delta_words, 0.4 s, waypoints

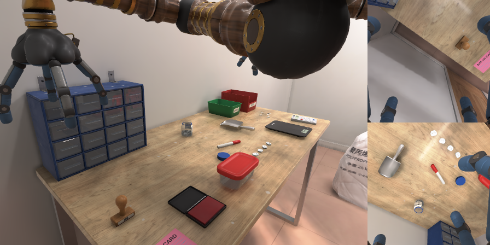R 368 102 987, -7 100 1, -75 -4 -66, 195, tips 0 -141 158, 75 0 179, 0 75 179, -140 0 160. L -307 144 514, -1 100 7, 78 -3 62, 195, tips 0 108 179, 107 0 179, 0 -107 179, -107 0 179. Camera 457, 0 34 94, 100 -1 0

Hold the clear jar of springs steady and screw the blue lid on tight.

R left 26 down 24 away 8 tipaway 5 ccw 6 tipleft 7t500500500i500500500m500500500r500500500 L right 52 down 10 away 35 ccw 6 close 32t500485500i481500500m500519500r519500500
